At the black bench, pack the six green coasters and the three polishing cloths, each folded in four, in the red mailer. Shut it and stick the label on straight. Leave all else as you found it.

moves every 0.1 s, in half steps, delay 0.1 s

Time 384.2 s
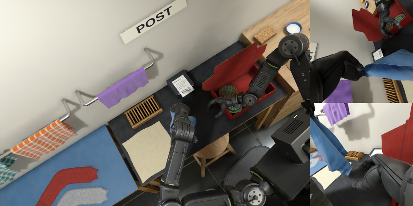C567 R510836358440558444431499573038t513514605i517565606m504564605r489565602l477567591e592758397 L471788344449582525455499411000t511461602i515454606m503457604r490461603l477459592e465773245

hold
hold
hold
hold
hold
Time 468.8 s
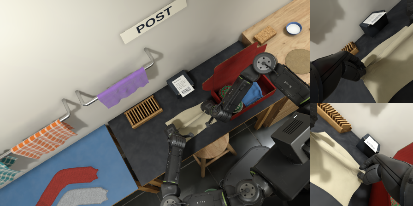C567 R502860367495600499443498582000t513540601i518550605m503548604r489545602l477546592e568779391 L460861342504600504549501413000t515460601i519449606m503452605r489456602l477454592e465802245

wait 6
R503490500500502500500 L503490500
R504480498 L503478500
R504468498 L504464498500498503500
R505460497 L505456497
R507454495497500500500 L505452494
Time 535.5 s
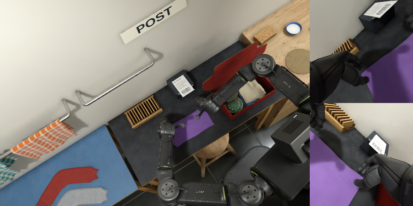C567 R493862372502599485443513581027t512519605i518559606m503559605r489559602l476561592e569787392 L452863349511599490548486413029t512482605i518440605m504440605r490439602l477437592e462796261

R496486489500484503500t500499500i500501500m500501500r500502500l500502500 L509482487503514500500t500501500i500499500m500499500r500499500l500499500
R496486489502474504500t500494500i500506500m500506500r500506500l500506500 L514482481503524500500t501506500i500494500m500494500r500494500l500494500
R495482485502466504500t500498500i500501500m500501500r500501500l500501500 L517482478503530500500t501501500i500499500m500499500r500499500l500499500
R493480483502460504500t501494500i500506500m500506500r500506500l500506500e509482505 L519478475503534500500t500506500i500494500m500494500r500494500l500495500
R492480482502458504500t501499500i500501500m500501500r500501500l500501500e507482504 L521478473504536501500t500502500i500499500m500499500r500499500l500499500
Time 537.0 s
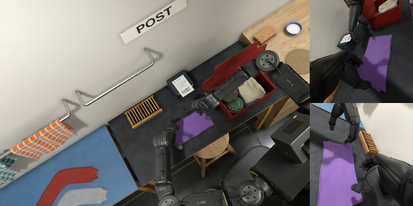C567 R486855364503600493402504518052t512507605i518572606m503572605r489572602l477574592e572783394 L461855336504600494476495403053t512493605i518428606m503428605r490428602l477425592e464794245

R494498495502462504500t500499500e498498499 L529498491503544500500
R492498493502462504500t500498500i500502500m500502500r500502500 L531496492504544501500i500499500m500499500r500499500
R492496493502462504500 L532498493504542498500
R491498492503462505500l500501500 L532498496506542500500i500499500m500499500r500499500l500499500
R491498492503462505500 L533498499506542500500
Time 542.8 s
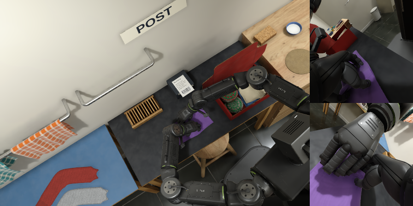C567 R474872359498600499412498452029t513521603i517563605m503563605r489563602l477565592e564804386 L483871343501600501412501453042t513486604i518432605m504431605r490433602l477431592e464807263

Rt499488501i500505500m500505500l500504500 Lt501487497i500508499m500507499r500506500l500506500
Rt500489501 Lt500498500m500505500r500507500l500507500
Rt500490500i500501500 L501504498t499504502i500502500r500507500l500506500
Ri500499500m500499500 Lt499505503m500502501r500505500l500505500
Rt500493500 Lt499505502i500500501
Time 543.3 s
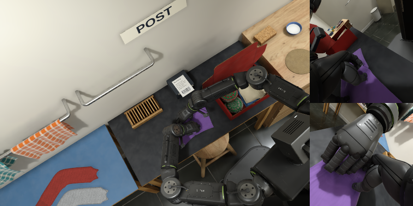C567 R474872359499600499412498452047t512510604i517569606m503569605r489568602l477570592e563804386 L483872343502600501412502453018t513471602i518441604m504439604r490442602l477440592e464807263

Rt500501500i500497500m500497500r500497500l500498500 Lr500502500l500502500
Rt501505500i500498500m500499500r500495500l500495500 Lt500507501i500498500m500500501r500499500l500499500
Rt501514499i500494499m500497499 Lt500510501i500496500m500498500r500495500l500495500
Rt502523497i500490499m500495499r500497500l500496500 Lt500512501i500495500m500496500r500492500l500492500
Rt502524495i500488498m500494499r500497500l500497500 Lt500511501i500495501
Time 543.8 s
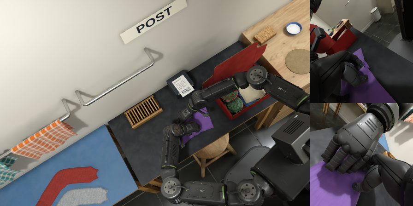C567 R475872360499600499412498452038t513514604i517564605m503566605r489564602l477566592e563804386 L483872343502600501412502453025t513477603i518439605m504439605r490440602l477439592e464807263

Rt501517496i500491498m500493499r500495500l500495500 Lt500510502i500496501m500496501
Rt500504499i500494499m500494500r500493500l500493500 Lt499510502i500497501
Rt499496502i500498501m500497501r500494500l500494500 Lt499509501i500497500
R502502501t499494503i500500501m500498501r500495500l500495500 L501504498t499509500i500498500
R502504501t499494503r500496500l500496500 Lt500508500
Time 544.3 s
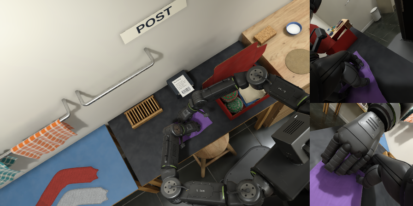C567 R475872359498600499412498452013t513531602i517554604m503557604r489556602l477557592e564804386 L483871343501600501412502453037t513485604i518435605m504435606r490436602l477434592e464807263

Lt500500501i500502500m500503499r500503500l500501500
Rt500495501i500502501m500501501r500501500l500501500 Lt501496500m500501500r500505500l500505500
Rt500492502i500504501m500503501r500505500l500505500 Lt501487498i500506499m500503499
Rt499490502i500506501m500504501r500508500l500508500 Lt502478495i500511498m500505499r500503500l500504500
Rt499490502i500506501m500504501 Lt502477494i500511498m500507498r500502500l500503500
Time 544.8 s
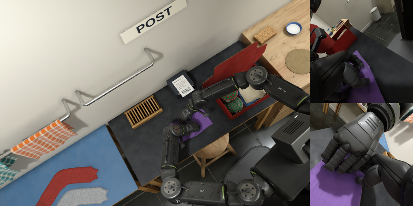C567 R474872359498600499412498452017t513527603i517555605m503557605r489556602l477558592e564804386 L483872342501600501412501453030t513481604i518439605m504438605r490440602l477438592e464807263

R504504501t499489501i500506500m500504500 Li500509498m500506499r500503500l500504500
Rt499488501m500503500 L503502500t500497500i500504500m500504500r500505500l500505500
R504504501t500489501i501503500 L503504500t499504503i500501501m500502501r500505500l500504500
Rt500490501m500501501 Lt499506503i500500501r500504500l500504500
Rt500491501i500499500 Lt500506502m500501501r500504500l500504500
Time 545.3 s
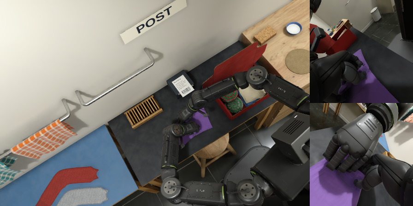C567 R474872360498600499412498452030t512519604i518562605m503562605r489561602l477562592e564804386 L483872343502600501412502453008t513467601i518448604m504445604r490446602l477444592e464807263

R503504500t500501500r500496500l500496500 Li500499501m500501501
Rt501510499i499496500m500498499 Lt500505502i500498501
Rt501516497i500494499m500497499
Rt501515497i500494499m500496499 Lr500501500l499501500
Rt501512497i500494499m500496499r500498500l500498500 L500504500r500501500
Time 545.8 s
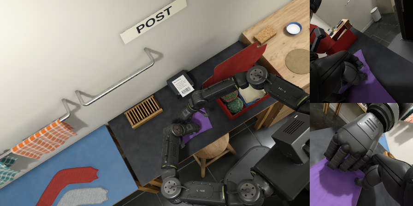C567 R475872360498600499412498452018t513528603i517557605m503559605r489557602l477559592e564804386 L484872343502600501412502453011t513471603i518448604m504446605r490449602l477448592e464807263

Rt501511496i500493498m500495499r500497500l500497500 Lt499505501i500497501r500499500l500499500
Rt501508498i500494499m500495500r500496500l500497500 Lt499507502i500496501m500498501r500495500l500495500
Rt500502500i500497500m500497500l500497500 Li500496501m500497501r500493500l500493500
R502502501t500498502i500499501r500497500l500497500 L501504498t499507501
R502504501t499496502m500499500r500497500l500497500 Lt499508501i500496501m500497500
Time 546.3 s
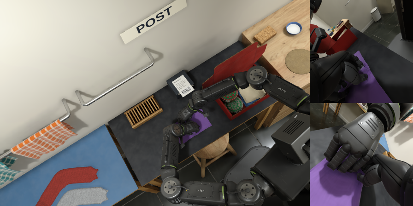C567 R475872359498600499412498452004t514537601i518553604m503554604r489553602l476555592e564804386 L483872343502600501412502453015t513473604i518446605m504445605r490444602l477443592e464807263

Rt499495502i500500501m500499501 Lt499508501
Rt499495502r500498500l500498500 Lt500507501i500496500
Rt500498501 Lt500501501i500501500m500502500r500504500l500503500
Rt500499501m500499500r500498500l500498500 Lt501497500i500503500m500501500r500506500l500506500
R504504501t500499501 Lt501488497i500507498m500503499
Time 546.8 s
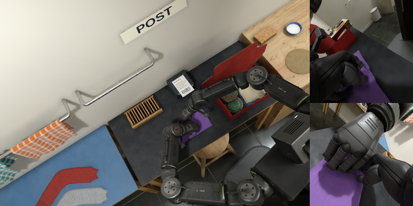C567 R474872359498600499412498452007t513532603i518552605m503553605r489550602l476551592e564804386 L483871343502600501412502453019t512476604i517444605m504444605r490445603l477443592e464807263

Rt500498501 Lt502480493i500511496m500505498
Rt500499500i500499500m500499500r500499500l500499500 Lt502481493i500510497r500502500l500502500
Rt501506498i500496499m500497500 Lm500503499
Rt501513495i500492498m500495499
R503502500t502516493i500490497m500494498 Li499508498m500503500r500502500l500502500
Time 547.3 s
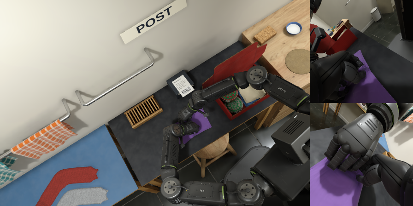C567 R474872359498600499412498452005t513534603i518551605m503552605r489548602l476550592e564804386 L483872343502600501412502453002t513464601i518450604m504448603r490450603l477448592e464807263

Rt502515493r500499500l500499500 L501504498t502489496i499509498
R503504500r500498500 Lt502489495m500503499r500502499
Ri499490496m501495498 Lt502488495i500510497m500504499r500503499l500502500
Rt501514494l500499500 Lt502487494
hold
L501506498m500504499r500502500l500501500
hold
Lt502486494i499510496
hold
Ll500501500
Rt502515493i499488496m500494498 Lt502484493i499512496m500504499
R503502500t502517492 L501504498t502482492
R503500500t502517491i499487495 L501502498i499513495m500505498
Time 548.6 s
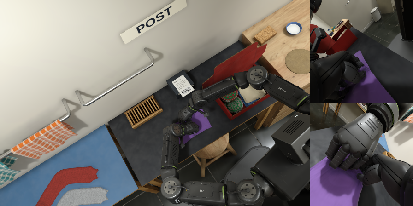C567 R475872360498600499412498452001t514537602i518551605m504550605r489546602l476548592e564804386 L483872343502600501412502453001t513464602i517451605m503450604r489453602l477453592e464807263

R500498500t502518491m500493497 L501500498t503482491r500502500
R500494500i499486495r500499500l500499500 L501496498t503481491i500514495m501506498l500501500
R501490498 L501492498
R503486500 L503488500
R503480500 L503482500i498515494r501503499l500501500
R503474500 L503476500t502480490m500506497
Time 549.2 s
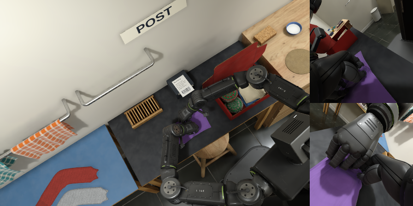C567 R474871360498600499412498452000t514539601i518551605m503549605r489546602l476547592e564803387 L483871343502600501412502453000t514464602i519451605m504451605r489453603l477453592e464806263

R504468498r500499500 L504468498
R504462498m501493497 L504462498i501516494l500501499
R505456497 L505456497m500506498
R505450497 L505452497
R507446495 L505446494
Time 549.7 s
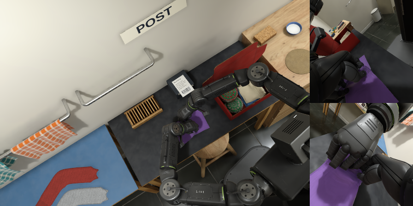C567 R475864359498600499412498452000t514539601i518551605m503549605r489545602l476547592e565799388 L483864342502600501412502453000t514464603i519451606m504451604r490455603l477455591e464804262

R508444494e500464506 L507444492r500502500l500501500
R508442494i499485494 L508442491
R507440492 L508442491
R508444494 L508444491r500502499
R508444494 L508446494
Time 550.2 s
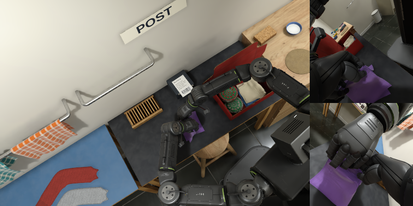C567 R475852358498600499412498452000t514539601i517551605m503549605r489545602l476547592e566791390 L484852341501600501412502453000t514464603i520451606m503452605r490455603l477455591e463799259

R508450494 L508452494
R507454492 L508456494e498478493
R507464492 L508464491
R507470492 L508470491
R508480494 L507480492
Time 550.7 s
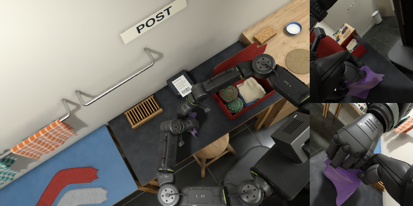C567 R476842356498600499412498452000t514539601i517551605m503549605r489545602l476547592e567786391 L485842340501600501412502453000t514464603i520451606m503452605r489455603l477455591e462794257

R507486495 L507486495
L505492497
hold
R503498500
hold
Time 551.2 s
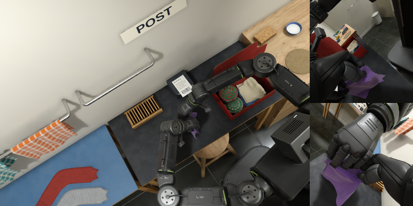C567 R477839355498600499412498452000t514539601i517551605m503549605r489545602l476547592e568784391 L486839339502600501412502453000t514464603i520451606m503452605r489455603l477455591e462793256

hold
hold
hold
hold
hold
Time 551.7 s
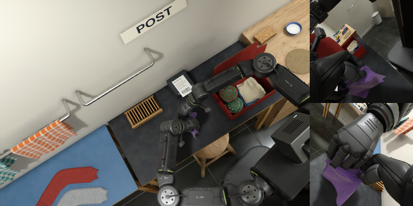C567 R477839355498600499412498452000t514539601i517551605m503549605r489545602l476547592e567784391 L486839338502600501412502453000t514464603i520451606m503452605r489455603l477455591e462793256

hold
hold
hold
hold
hold
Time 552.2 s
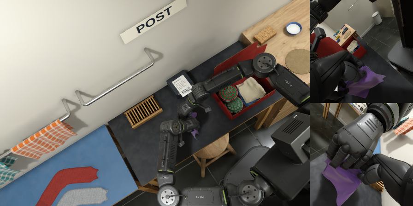C567 R477839355498600499412498452000t514539601i517551605m503549605r489545602l476547592e567784391 L486839338502600501412502453000t514464603i520451606m503452605r489455603l477455591e462793256

hold
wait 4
R512498505e503494503 L510498504502500501500
R521498510502500501500 L521498510
R530496518 L531498516502498501500
R537496521502500501500 L538498523502498501500
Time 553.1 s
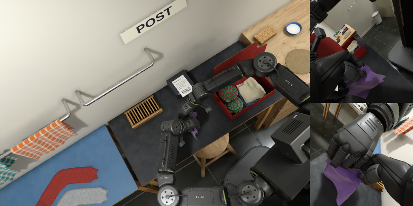C567 R478839356498600499412498452000t514539601i517551605m503549605r489545602l476547592e569783392 L487839339501600501412502453000t514464603i520451606m503452605r489455603l477455591e462793256

R542498525502498501500 L543498524503498503500
R544498525503498503500 L544498525503498503500
R544498525 L546498526503498503500e499492526
R546498526504500501500e537492521 L546498526504496501500
R545498528e540492521 L546498526
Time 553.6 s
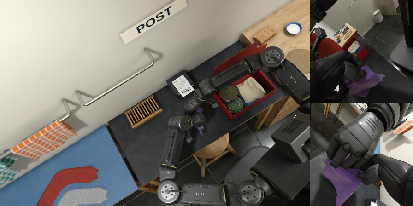C567 R486839361496600501412497452000t514539601i517551605m503549605r489545602l476547592e577782397 L495839344500600503413501451000t514464603i520451606m503452605r489455603l477455591e462793261

R545496528504498501500e538492520 L546498527504498501500
R544498525e541498520 L546498526503498503500t502479490
R546500526503498503500e544498520 L546498526503498503500
R544500525 L546498526503498503500
R546498526 L546498526504498501500m500507497
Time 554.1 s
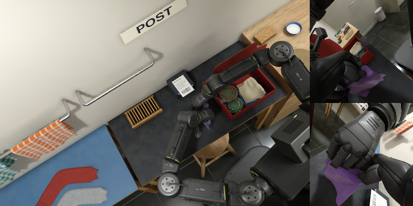C567 R495839367495600503413498451000t514539601i517551605m503549605r489545602l476547592e586780402 L504839350498600505413501450000t514464603i520451606m503451605r489455603l477455591e463791268

R544498525503500500500 L546500526i497516493r500502499
R545500528 L546500526
R543502527 L546502526502498501500t502479489
R544504525 L544504525
R544506525 L544506525
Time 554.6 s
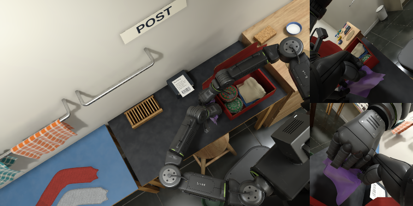C567 R505839373495600505413498451000t514539601i517551605m503549605r489545602l476547592e596780405 L514839356498600506414501449000t514464603i518451606m503452605r489456602l477455591e464791276

R544508525 L544508525
R544510525 L544510525
R544512525e542506507 L544510525
R544512525 L544512525
R544512525 L544512525
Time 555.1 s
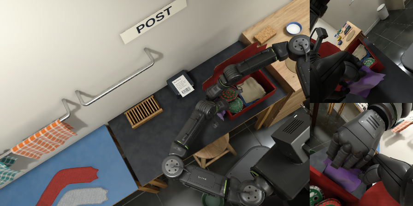C567 R514841379495600505413498451000t514539601i517551605m503549605r489545602l476547592e606782407 L523841362497600507414501449000t514464603i518451606m503452605r489456602l477455591e467792285

R543510527 L543510524
R544510525 L543510524
R543510524 L543510524
R543510524 L543510524
R542512525 L543510524e523500541
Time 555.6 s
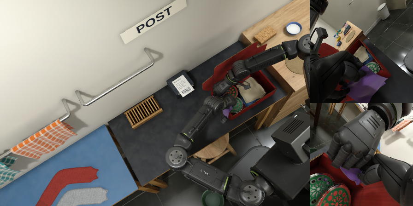C567 R523843385495600505413498451000t514539601i517551605m503549605r489545602l476547592e616784408 L532844368497600507414501449000t514464603i518451606m503452605r489456602l477455591e471793295

R540512524 L543510524
R538512523 L540510521
R534510519500500500500 L535510517
R528506514 L528508514
R521504510 L521504510
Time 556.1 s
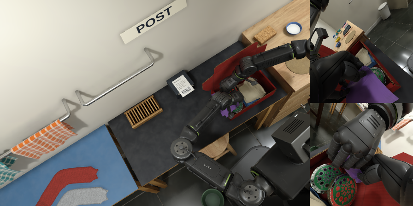C567 R532846390494600505413498451000t514539601i517551605m503549605r489545602l476547592e625787408 L541846374497600506414501449000t514464603i518451606m503452605r489456602l477456591e476793303

R513502506 L512502505
hold
hold
hold
hold
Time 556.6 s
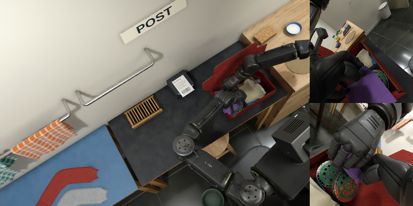C567 R535847392494600505413497451000t514539601i517551605m503549605r489545602l476547592e629787407 L544847375497600507414501449000t514464603i518451606m503452605r489456602l477456591e478794305

hold
R498498496 L500498494
R497498495 L498498493
hold
hold
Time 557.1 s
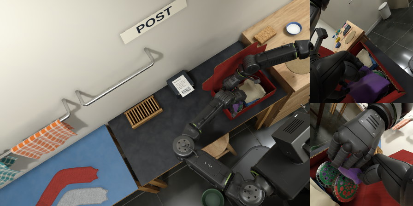C567 R535847392495600505413498451000t514539601i517551605m503549605r489545602l476547592e628787407 L544847375497600507414501449000t514464603i518451606m503452605r489456602l477456591e477794305

hold
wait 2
R506502502 L509502502
R515506507 L516506506
R525510514 L525510514
R532512518 L532512518
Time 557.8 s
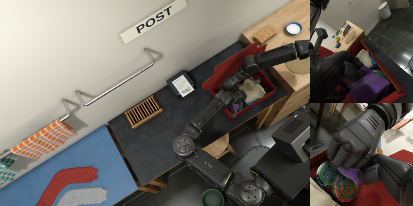C567 R535847392495600505413498451000t514539601i517551605m503549605r489545602l476547592e629788407 L545848375497600507414501449000t514464603i518451606m503452605r489456602l477456591e478794306

R537512521e529504494 L538514520
R538514523e533504492 L543514521
R540514524e532502491 L541514523
R541516523 L541514523
R541514523 L541514523e533508532
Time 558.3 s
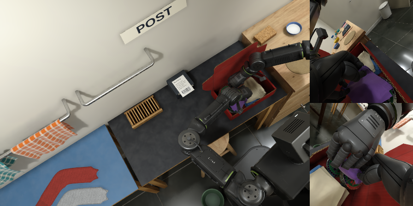C567 R543850397494600505413497451000t514539601i517551605m503549605r489545602l476547592e636789406 L553851380497600507414501449000t514464603i518451606m503452605r489456602l477456591e484796312

R541514523 L543514521e536502534
R541514523 L543514521
R541514523 L543514521
R540512524 L541512523e537528524
R540512524 L541514523e542538525
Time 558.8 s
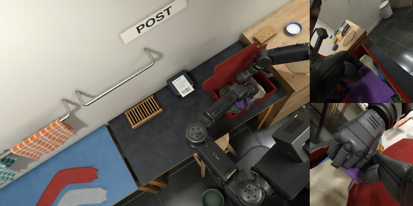C567 R552854402494600505413497451000t514539601i517551605m503549605r489545602l476547592e644791403 L561854386497600506414501449000t514464603i518451606m503452605r489456602l477456591e491797319

R540514524 L541514523e543548521
R538514523 L541514523e544550520
R537512521 L540512521e544548517
R534510519 L534512519e541542514
R527508515 L528508514e533532510
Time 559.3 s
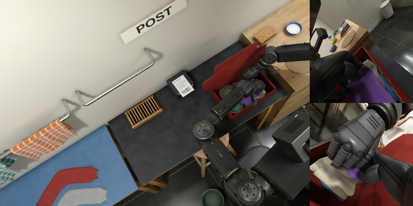C567 R561857408494600505413497451000t514539601i517551605m503549605r489545602l476547592e650792400 L570857391497600506414501449000t514464603i518451606m503452605r489456602l477456591e500806324

R521506510 L521506510
R512504505
L506502500
L501500498
hold
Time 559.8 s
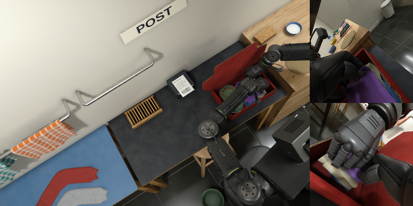C567 R565859410494600505413497451000t514539601i517551605m503549605r489545602l476547592e653792399 L574859394497600507414501449000t514464603i518451606m503452605r489456602l477456591e505811325

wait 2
Rt501510495i500489496m500495498r500502500l500501500 Lt501486493i499512495m501504498r500499500l500498501
Rt499497501i500496499m500500499r500506500l500505500 Lt500499499i499504498m501499499r500495500l500494501
Rt499488503i500501500m500503501r501507500l500506500 Lt499508501i499498499m500496500r501493499l500492500
Rt498487503r500506500l500506500 Lt499510502i499497500r501493499
Rt499489502m500503501 Lt499509502i500496500r500496500l500495500
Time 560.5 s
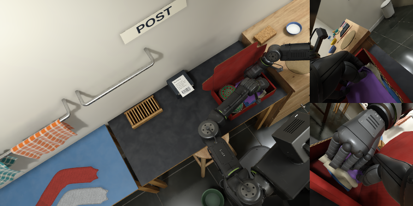C567 R565859410494600505413498451007t513532603i517551605m503551605r490551602l476552592e653792399 L574859394497600507414501449006t513468603i517450605m503449605r489450602l477449592e505811325

Rt500496501m500501500 Lt500504501i500498500
Ll500499500
Rt500499500i500502500m500502500r500502500l501503500 Lt500502500i500498500m500497500r500498500l500497500
Rt500496500i500506500m500505500r500506500l501506500 Lt500505499i500495500m500494500r500495500l500494500
Rl500505500 Lt500505500
hold
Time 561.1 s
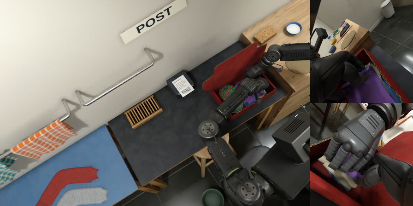C567 R565859410495600505413498451019t512524605i517555605m503555605r489555602l477557592e653792399 L574859394497600507414501449018t512476604i517445605m503445605r489445602l477443592e505811325

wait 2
Rt500498500m500501500l500501500 Lt500501500i500499500m500499500r500499500l500499500
R500496497 L501496496
R500494497 L503494497
R500492497 L501492498
R500486497i500501500m500501500r500501500 L503488500t500501500i500498500m500499500r500498500l500499500
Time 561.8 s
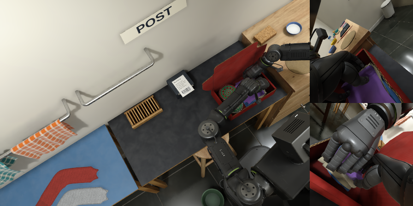C567 R565858410495600505413498451026t512520605i517558605m503558605r489559602l477561592e653792399 L575858394497600507414501449026t512480605i517442605m503441605r489441602l477439592e505810325

R501468496 L503468497
R501446496t500499500i500502500m500502500r500502500l500501500 L502446494t500503500i500497500m500498500r500497500l500497500
R504426493m500501500 L502426491m500498500
R504416490t500499500m500501500l500502500 L501416487i500498500m500498500r500498500
R506422487 L496422480t500502500i500498500m500497500r500498500l500498500
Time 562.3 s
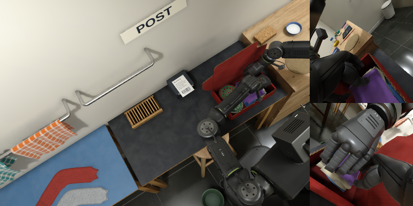C567 R565849410494600505413498451029t512519605i517560605m503560606r489561602l477562592e655791398 L575849393497600507414501449032t512483605i517438605m503439605r489438602l477436592e504807326

R506436487 L487434473t500502500i500498500r500498500l500498500e476458495
R508452488 L472450465e462450486
R506464490 L460460457t501502500i500499500m501499500r500499500l500499500e452450477
R508472491e505494494 L445468450i500499500e442468463
R509476492t500499500e507494495 L438474443i500499500m500499500r500499500l500499500e437484453
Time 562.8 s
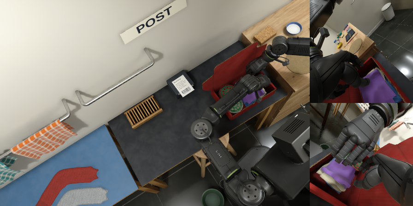C567 R567837408494600505413498451029t512519605i517560605m503561606r489561602l477563592e658789396 L570837387497600507414501449037t513485605i517436605m503436605r489436602l477434592e497797324

R509478492e507492495 L430476440t500501500e434490445
R511482491 L428482440t500501500i500499500m500499500r500499500l500499500e436490442
R511484491 L427484444
R512484492498500499500 L427486447498496499500t500501500i500499500m500499500r500499500l500499500
R512484492498502499500 L430488450497492497500
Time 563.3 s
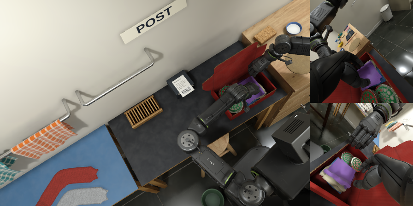C567 R569833407494600505413498451030t512518605i517560605m503561606r489561602l477563592e660789394 L555832375497600508414502448039t513486605i518435605m504435605r489435602l477433592e483794312

R514486491497504497500 L431488451495490496500t500501500i500499500m500499500r500499500l500499500
R514488491497504497500 L431492451495488496500
R515490492497504497500 L430492453495488496500t500501500i500499500m500499500r500499500l500499500
R517492493497504497500 L430494453497486497500
R518492492497504497500 L430492453497488497500t500501500i500499500
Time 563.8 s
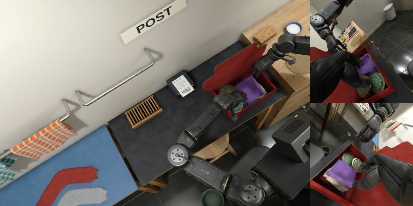C567 R572830405496600503412498453030t512518605i517560605m503561606r489561602l477563592e662789393 L540830365500600506419503442041t513487605i518434605m503433605r489433602l477432592e472794297

R516490490496504499500 L430494453497486497500e471498427
R516490490496504499500 L431492454495488496500t500501500m500499500r500499500l500499500e473494427
R515490492497504497500 L436494458497488497500
R514494493497504497500 L443494462497490497500
R511494494 L454494468497492497500
